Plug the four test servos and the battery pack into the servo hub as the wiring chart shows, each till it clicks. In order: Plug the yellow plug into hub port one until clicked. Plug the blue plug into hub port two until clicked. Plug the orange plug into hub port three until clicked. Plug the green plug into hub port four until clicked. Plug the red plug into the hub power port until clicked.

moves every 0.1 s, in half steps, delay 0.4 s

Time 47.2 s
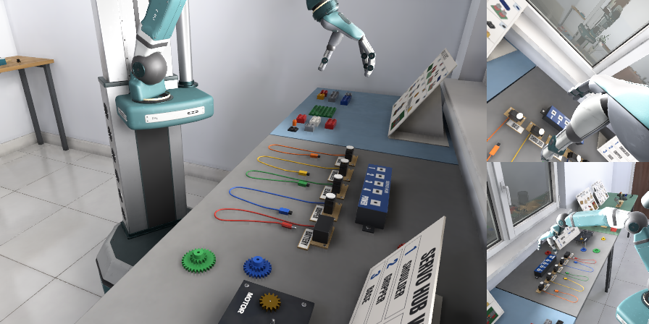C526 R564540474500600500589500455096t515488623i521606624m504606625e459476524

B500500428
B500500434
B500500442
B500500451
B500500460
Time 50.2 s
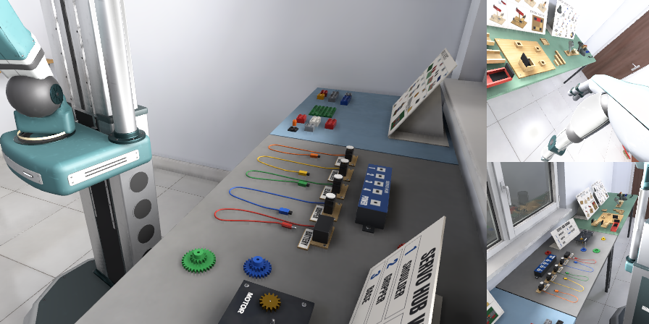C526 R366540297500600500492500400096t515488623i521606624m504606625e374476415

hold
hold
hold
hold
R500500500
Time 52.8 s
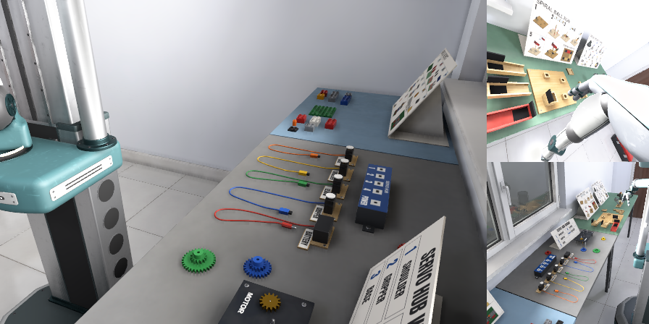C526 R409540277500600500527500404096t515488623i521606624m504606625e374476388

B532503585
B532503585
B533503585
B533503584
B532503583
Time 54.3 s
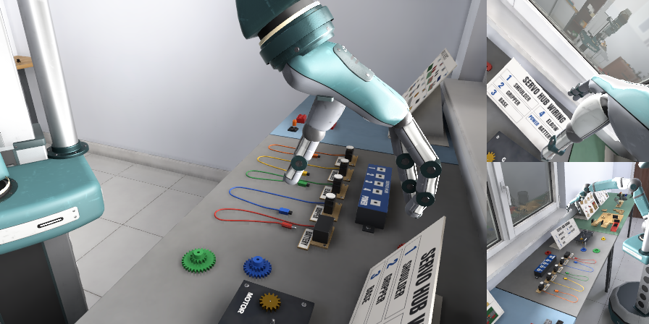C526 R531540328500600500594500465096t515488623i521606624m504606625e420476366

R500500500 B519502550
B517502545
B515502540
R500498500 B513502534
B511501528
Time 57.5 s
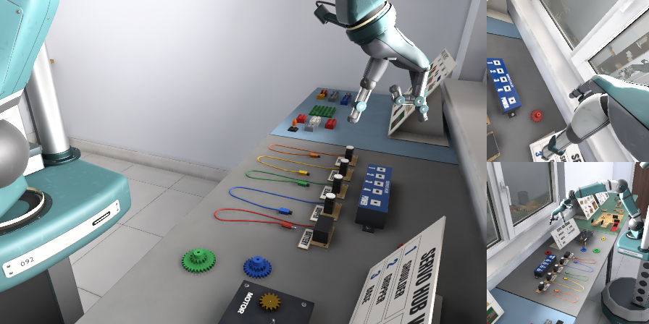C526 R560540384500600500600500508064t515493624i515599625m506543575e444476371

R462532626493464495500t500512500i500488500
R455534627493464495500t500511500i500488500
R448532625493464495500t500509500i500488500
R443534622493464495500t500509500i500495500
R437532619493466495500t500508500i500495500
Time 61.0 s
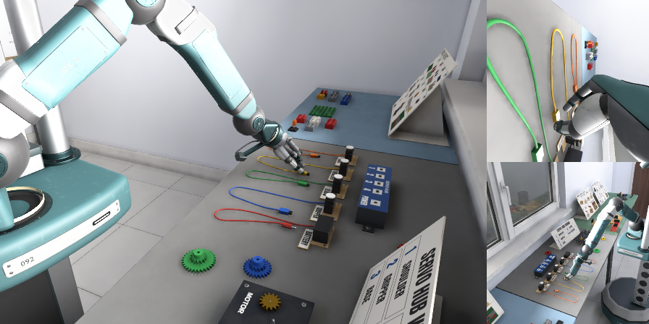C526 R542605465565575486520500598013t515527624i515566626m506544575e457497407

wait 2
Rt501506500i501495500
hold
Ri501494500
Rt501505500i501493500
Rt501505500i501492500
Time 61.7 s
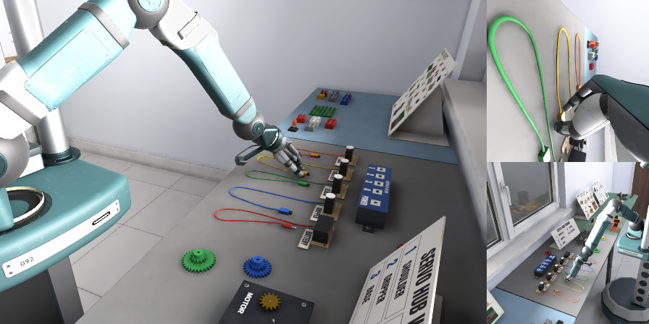C526 R542607465565574487520500598013t514527624i515566625m506544575e458499408

Ri501491499
Rt500505500i501490499
Rt500504499i501492498m500500499
Rt501508497i502489496m500500497
Rt502511495i503485494
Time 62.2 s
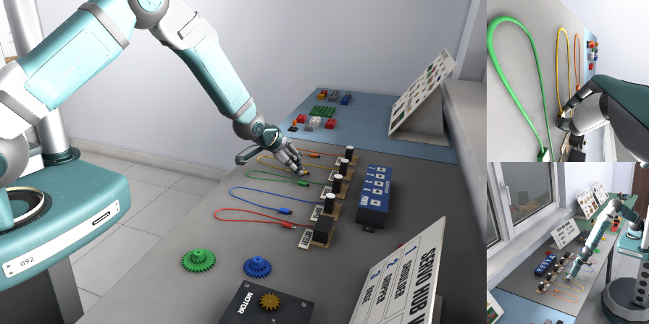C526 R542607465566574487520499598004t515534625i515562627m506544575e458499408

Rt501511496m500500497
Rt501511496m500500497
Rt501511497m500500497
Rm500500497
hold
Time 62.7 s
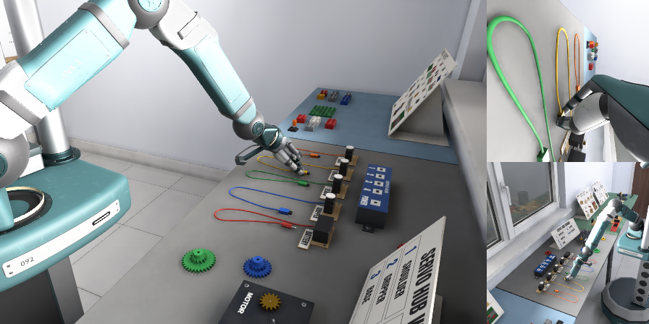C526 R542607465566574487520499598001t515535624i515560626m506544572e458499408

R499500496m500500497
R499488496
R503462494
R508430490499502499500t502509498i501490498m500500497
R518414478501506499500t501506498i500493498m500501498
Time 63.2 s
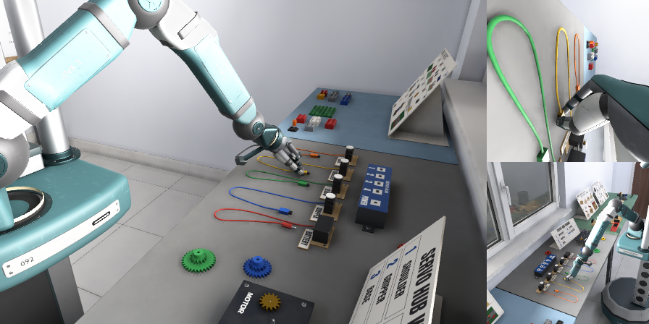C526 R542607465566574487520499598001t515535624i516559626m506544568e458499408

R533412462503512500500t502507498m500500499
R555430445507518502500m500500501
R576458429513526499500m500500502
R588480415516530499500t501508498
R590490408517530498500t501509498i501492498
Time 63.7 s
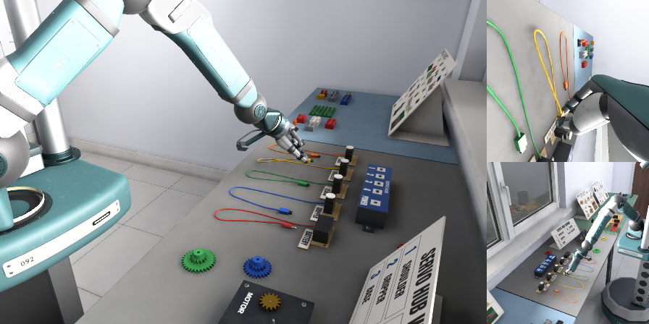C526 R543594462566574486522499597002t515534625i516559627m506544565e454492404

R572496400519530497500t502511497i502491497m500500499
R545502389519530497500i502489497m500500498
R516506383519530497500t502512496i502488496m500500497
R490512382519528497500t501511497i501489497
R479518390517526495500i501488496
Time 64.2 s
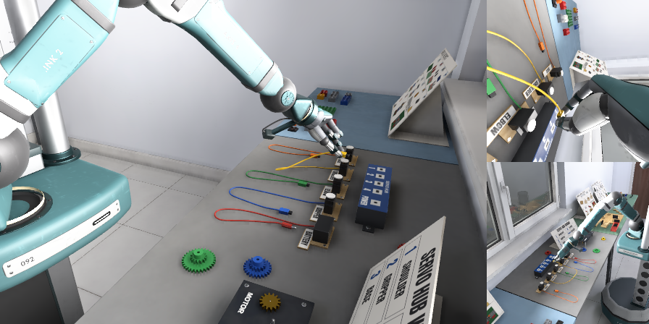C526 R563583443561577480544488589002t515534625i516559626m506544566e458491395

R480522400514524495500t502512496i502487496
R490528426510518496500
R505536463506510497500m500501499
R515536489t502511497i502489497
R514528498t501507498i501492498
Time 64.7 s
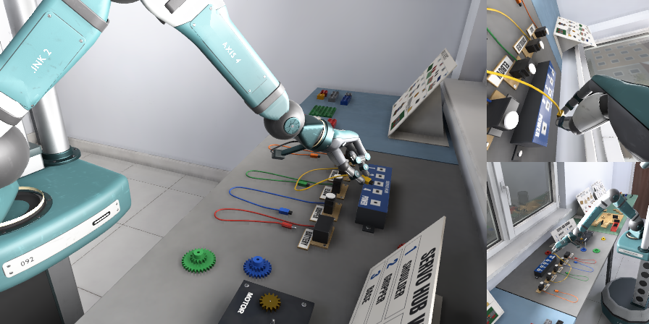C526 R566585414558579478565472571002t515535625i516559626m507545563e459488384

R508516500t501506498i501493498m500499502
R503508500t501507498m500499503
Rm500499503
hold
R500498500
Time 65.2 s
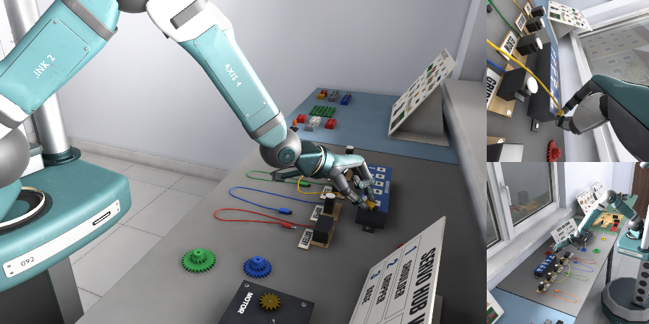C526 R567594404557579478570467563003t516535625i516559627m507545563e464492382

hold
hold
R500498500
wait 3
R501502501500500500500t501506498i500494498m500500502
R500506503
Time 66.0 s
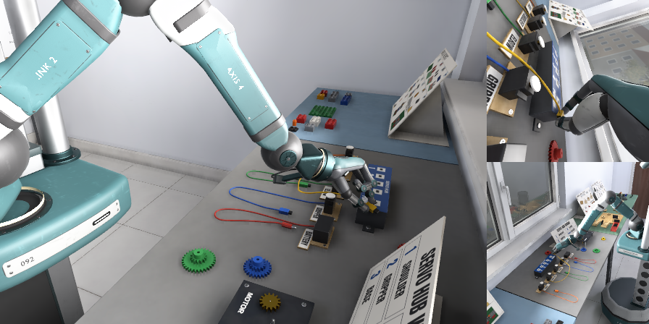C526 R567595404557579478570467563002t515534625i516559627m507544566e464492382

R500508503i501494498
R500508503t501506499
R500510503
R501512504500498500500
R501512504
R500512503
R500510503
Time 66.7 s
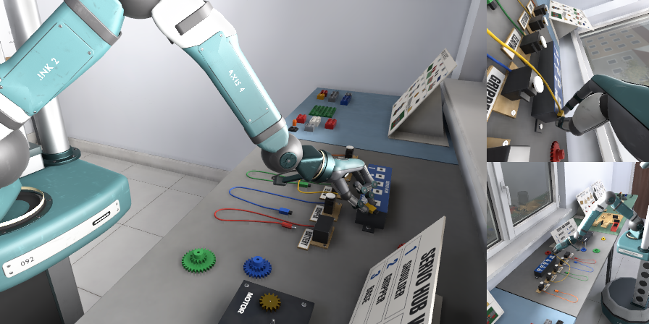C526 R567596405558579478570467564003t515534624i516559626m507544568e465493382

hold
hold
R500504500
R499500499499500501500
hold
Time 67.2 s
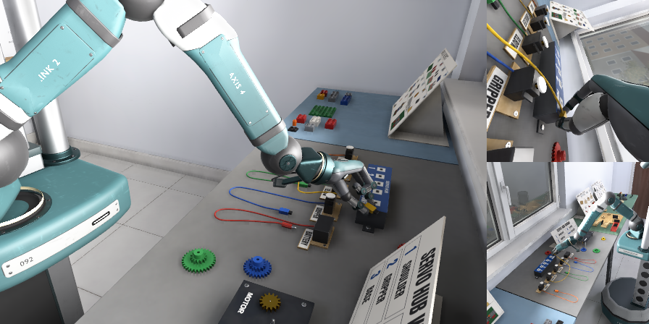C526 R567597405558578478569466564003t514534625i516558626m507544568e466494383

hold
Rt502508498
R500500500t502512496i501491497m500500499
R497492497t503513496i502489497m500500497
R497484497498500504500t502512496i501490497
R497480511491494519500t502508498i501492498
R497480530480488537500
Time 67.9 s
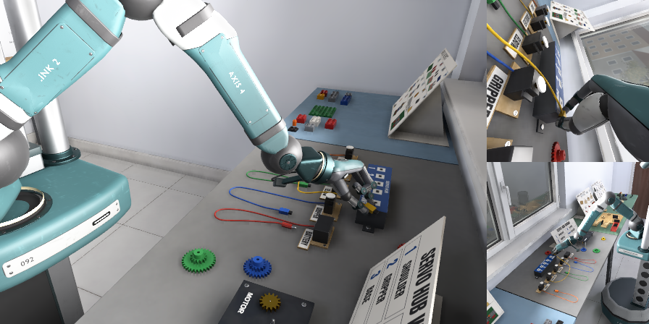C526 R567596405558578478569467564002t515534625i516559626m507544568e465494383

R495486542472482547500t501509498i501491498
R495490548472478550500t501510497i502489497m500500499
R492494551472476552500t501512496i502488496
R492496551472476552500t501513496i502487496m500501499
R493498552472474552500t501514495i502486495m500501499
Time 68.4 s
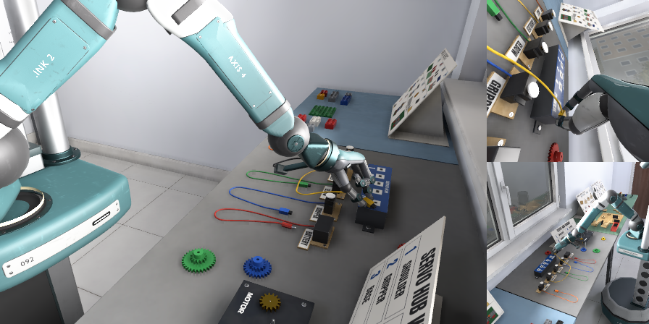C526 R566593407547584474570482569002t516535625i515559626m507544565e462491383

R495504548475474550500t501516495i502485495
R498516531483484535500m500500499
R505528512492492518500t502515495
R510522502497498508500t501513496i502487496
R513512499499500501500t501509497i501491497
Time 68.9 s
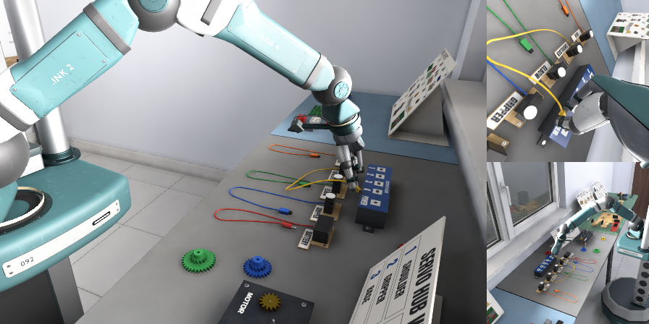C526 R563592420513589456549533581002t516535625i516559627m507545564e469500391

R510502496502498493500t501507498i501492498m500500501
R507494493504494483500t501508498
R505492493507490472500m500499502
R502494493509488465500
R499494493509488462500
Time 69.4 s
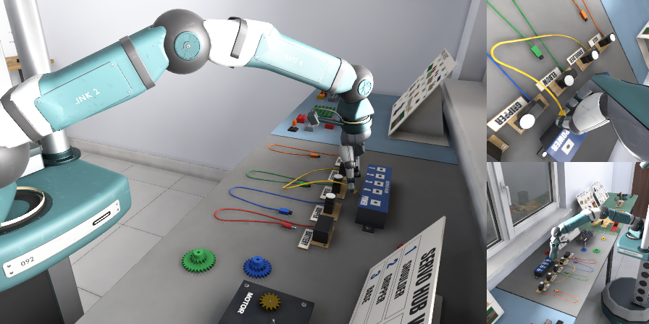C526 R565596424502586449535547581002t516535625i515559627m507545563e477515395

R499496493508488461500
R499496493508490461500
R497496494508492461500t499508497
R498498491508492461500
R500500492506494459500i502490497
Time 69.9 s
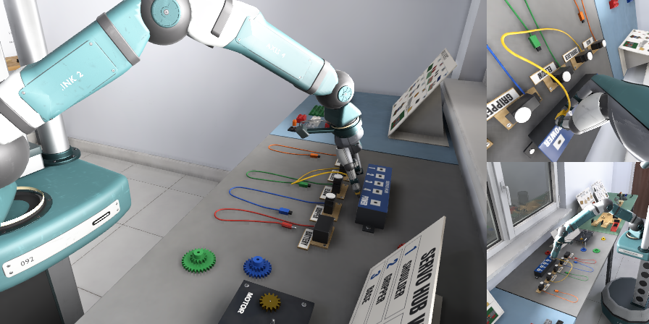C526 R567595422532584456538531587002t517535625i515559627m507544565e468499391

R502500490508496461500t500507498i502489496
R502502490506498462500t500508498i502488496
R505502490504498472500
R507498493502498482500t500511497i502488496m500500499
R504486499t500510498i501490497
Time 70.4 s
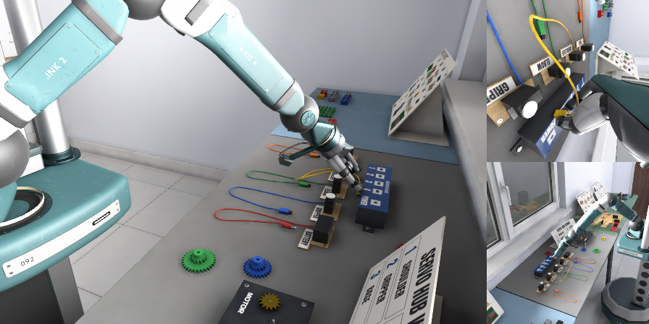C526 R567594421561571464540512591002t516535624i515559627m507544565e463494390

R503476506t500509498
R520478531503498506500
R541488554505500512500m500500501
R553496568508500515500
R553496573508500515500
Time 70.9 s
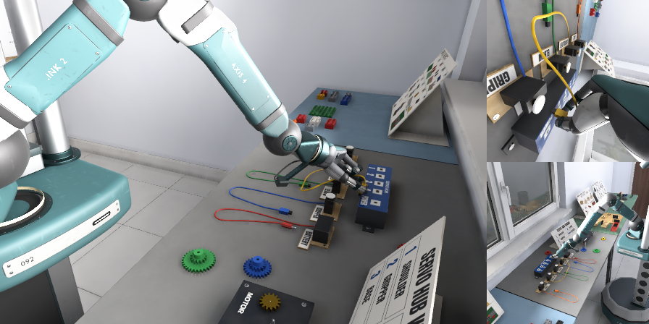C526 R569592419575557468539500592002t516534625i516558626m507544564e464494389

R551496575506500516500t501511497i502488497
R553498573506500516500t501512496i502487496m500501499
R550498571506502513500t501514496i503486495m500501498
R542500562507502510500t501516495i503484494
R525504542503500506500t501517495i503483494
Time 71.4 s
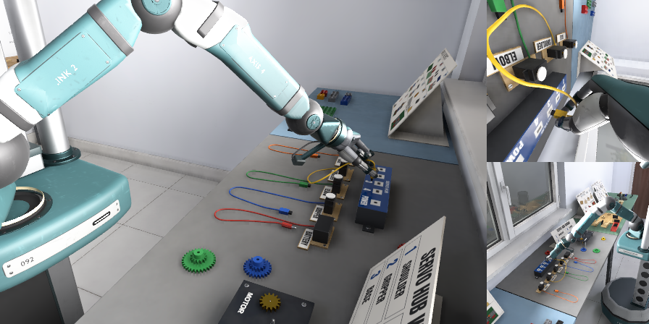C526 R581589435568567471539500592002t515534625i516558626m507544565e469503395

R509506525
R502502511t502515496i502485495
Rt501510497i501489496
R499502501t501509498i501490497
Rt501509497m500499501
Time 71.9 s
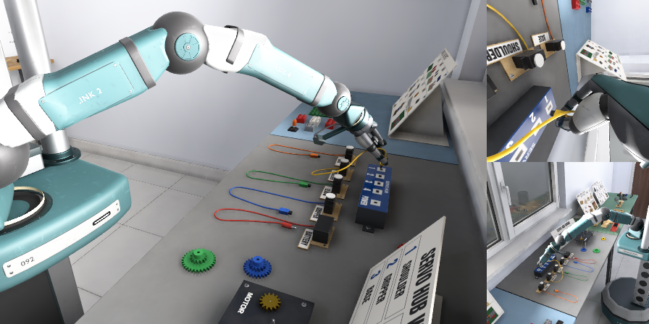C526 R591590450561575473540501592002t515534625i517557627m507545563e475518401

R500500500500500500500
Rt501510497m500499502
hold
R499500499505500493500
R499504499511502482500
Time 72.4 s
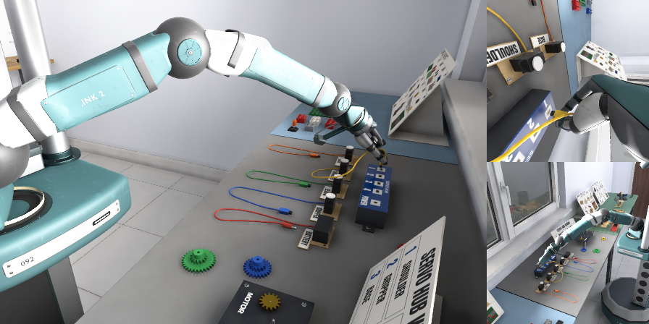C526 R591590451561575474540500592003t515534625i516558627m507545563e475518402

R497506497514502474500
R497508497514500471500
R497506497512500478500
hold
hold
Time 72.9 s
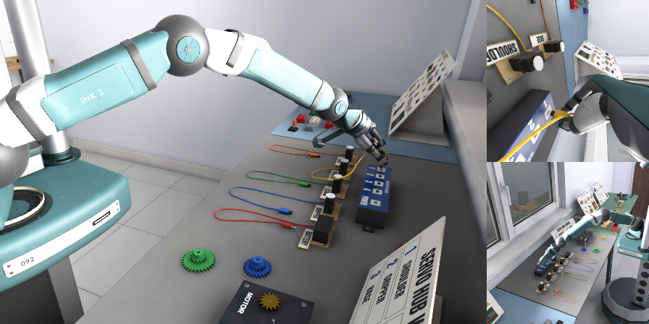C526 R591591451565572476540494591002t515534625i516558627m507544565e475517401

R500500500500500500500
hold
R500502500
R499502499
R499504499
hold
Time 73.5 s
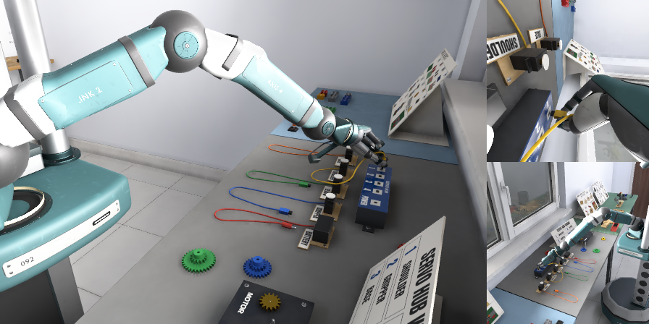C526 R591591451575563481539481590002t515534625i516558627m507544565e474515401

R500504500
R500506500
R500506500
R500508500t501511497i501488496
R500508500t502512497i502487496m500501499
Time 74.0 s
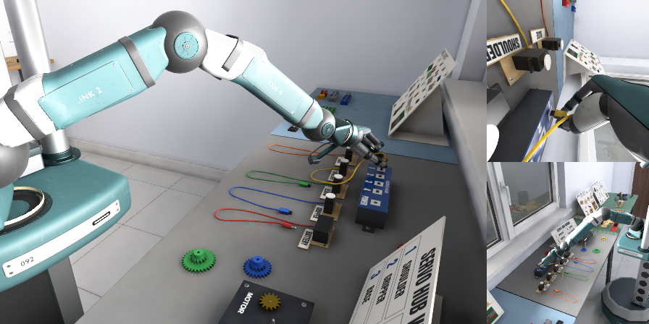C526 R591592451575563481539481590002t515534625i516558627m507544565e475516401

R500508500t503514496i502486495m500501498
R500508500t503515496i503485495
Rt503516495i502483494
R500508500i503483494
hold
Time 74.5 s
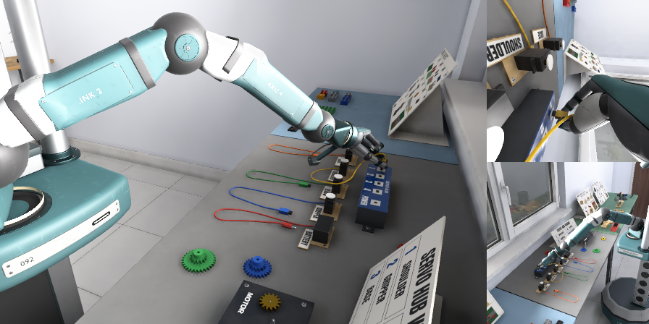C526 R591593451576563481539480590002t513534625i516558627m507545565e475516401

Rt504516495
Rt504519494i503479492
R497512500t504519493
R497514500t504519493i502478491
R497516500
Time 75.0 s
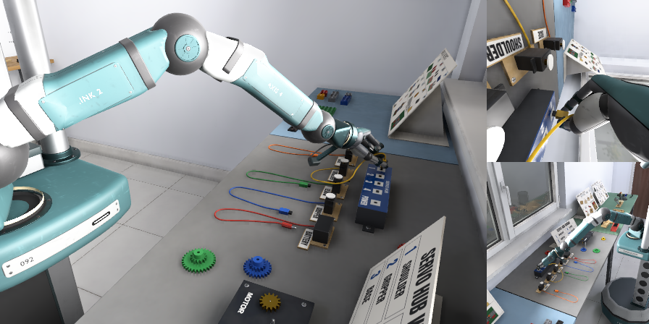C526 R591593451576562481539480590002t512535625i517558627m507545563e475517401

hold
hold
Rt508513496i493481492
hold
R500510497
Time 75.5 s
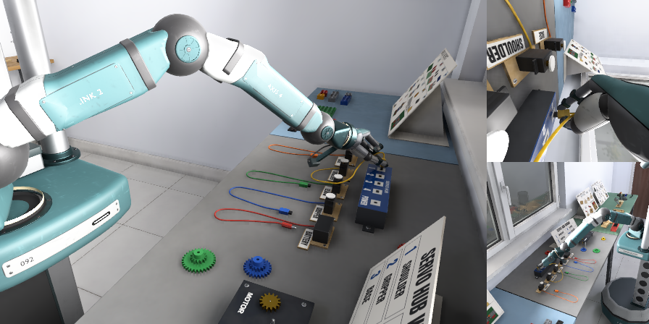C526 R591594451576562482538480590000t509541622i526557627m507545563e475517401

hold
hold
R500508492t514520493i501473487
R501512489t514523491i501471485
R501516486t515523490i502469484
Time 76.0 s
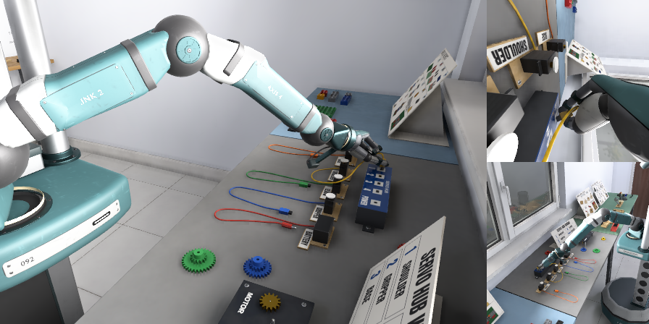C526 R591595451576563481538480590000t503542621i521555626m507545563e475517402

R501518486t516524490
R501516489499502501500t517523491
R502516487
R502514487
hold
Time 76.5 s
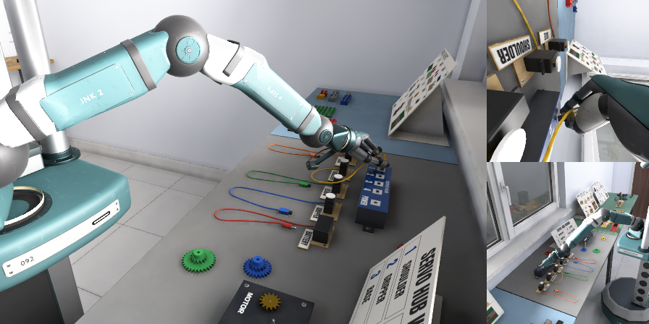C526 R591596451576562481538480590000t500543620i517556627m507545563e475517401

R502514487
R499518484
R498522480
R498526480
R497530481
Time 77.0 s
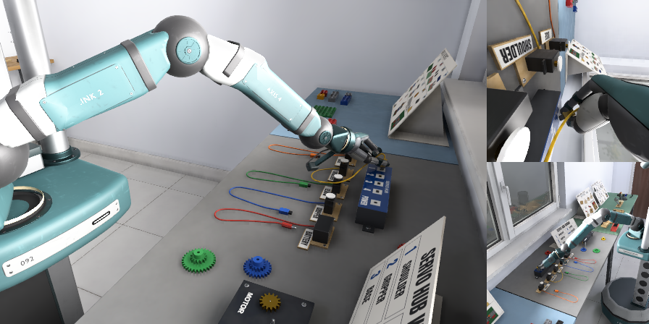C526 R591596450576562481539480590000t500546619i517557627m507545563e475517401

hold
hold
hold
R500526492t518515496i505470487
R500522492t518512497i504473488
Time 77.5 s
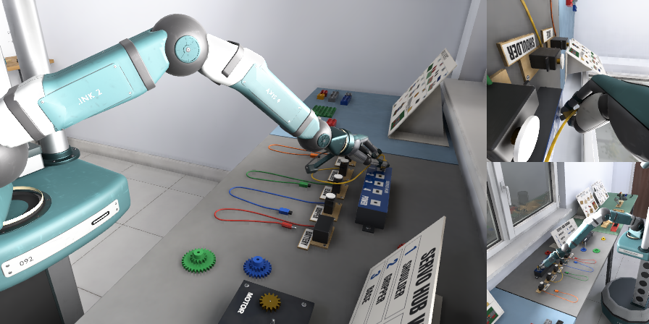C526 R590596448577561481539479590000t499548619i517558627m507545563e475517401

R502518493t518510499i504475490
R502514493t518510499i504477491
R500508494t518509499i503478491
R500504494i504479492
R500500497t518509499i503481493
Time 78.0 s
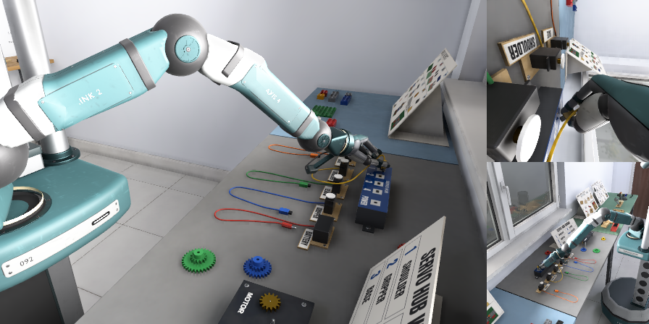C526 R590596448577561481539479590000t498546619i516557627m507545563e475517401

R497504500
R499500499
R499504499i495487494
R500502500
Rt513508499
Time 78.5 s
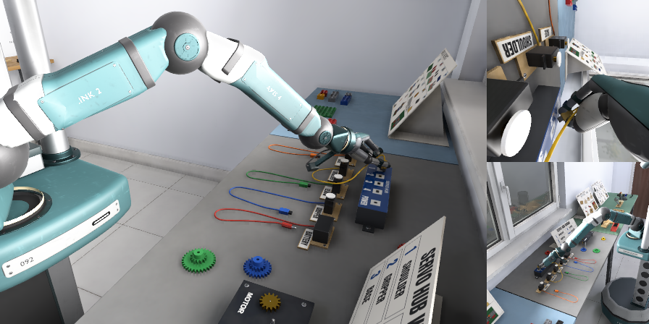C526 R590595448576562481539480590000t501544621i522553626m507545563e475516400

Rt517508499i500488495
Rt518506501i501493498
Rt518505501i501494498
Rm500500501
Rt514509499
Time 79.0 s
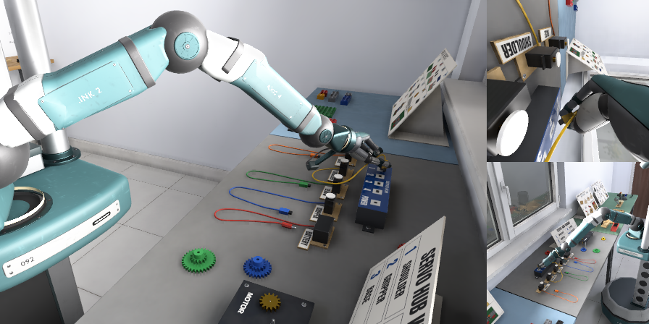C526 R590595448575563480539481590000t498541621i517551625m507545563e475516400

Rm500499502
Rt511512498i501489497
Rt510514497i501487496m499500500
Rt510516496i501485495
R499498501t510518495i502484494m500501498
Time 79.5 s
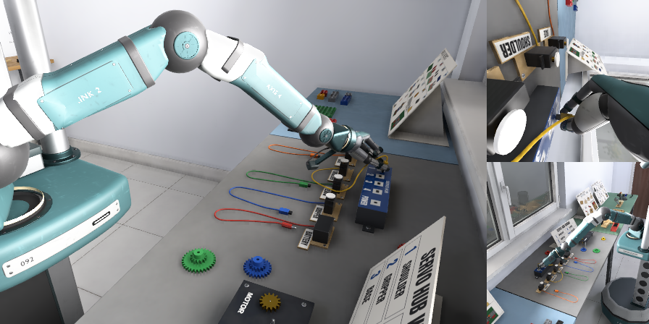C526 R590595448575563480539481590001t505535624i517555627m507545564e475515400

R499496501t511519495i503483494
R500494500t510516497i502487496
R500492500t510512498i501490497
Rm500499501
R500498500t510513498
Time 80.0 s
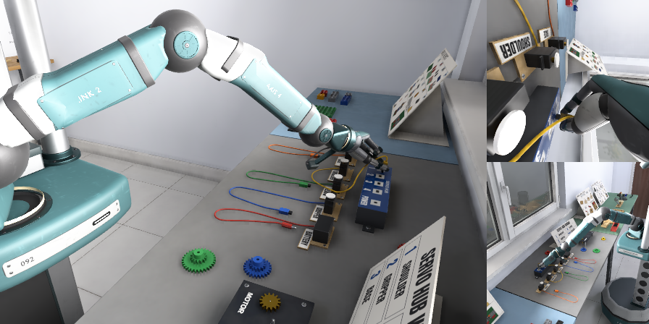C526 R590594448575563480539481590001t505534625i516555627m506545564e475515400

Ri502489497m500499502
hold
hold
R500488500
R496476501
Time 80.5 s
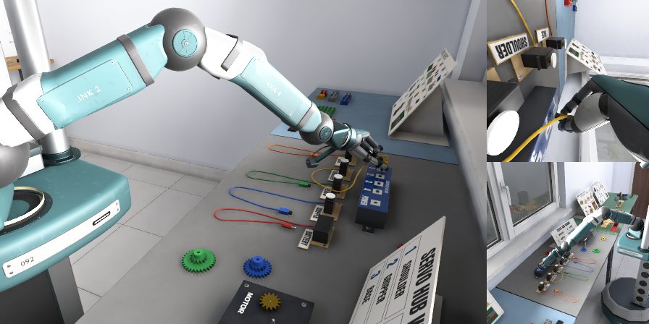C526 R590594448575563480539481590003t508532626i516555627m507544564e474515400

R481464509495496507500i501490497m500500501
R461460519489494515500
R442462528489492521500m500500502
R429472532490492522500i501489497m500500501
R421484531499496523500t506515496i501488496
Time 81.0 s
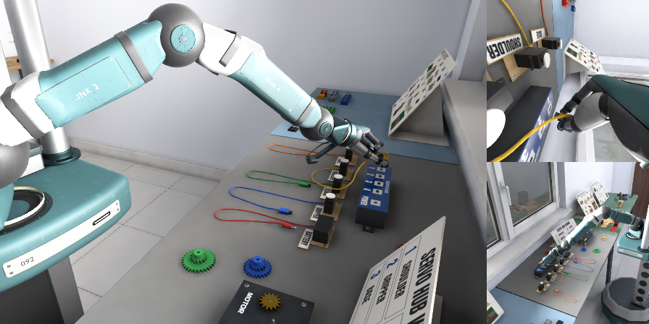C526 R589590449575563480539482590003t509532626i517555627m507544565e474513400

R415494531506500522500t506516496i501487496m500500499
R412498531509502522500i502487496m500500498
R414504530507502523500t507518496i502487496m500500497
R422516527505502520500m500501498
R435530524505502517500m500501498
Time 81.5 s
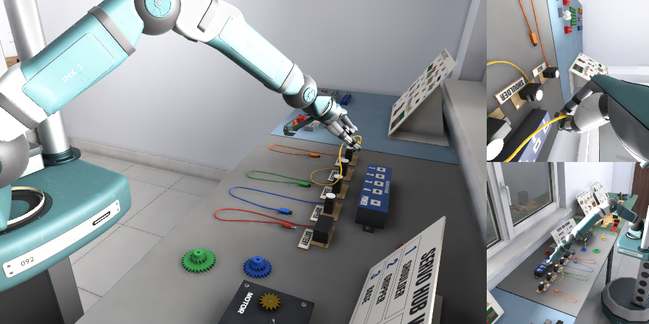C526 R571583456564575481536494593003t509532626i516555626m507544567e464500401

R464548514505504512500
R490560507
R503564500500502503500t507516496i502488496
R506556497t506514497i501491497m500500501
R503540497m500499503
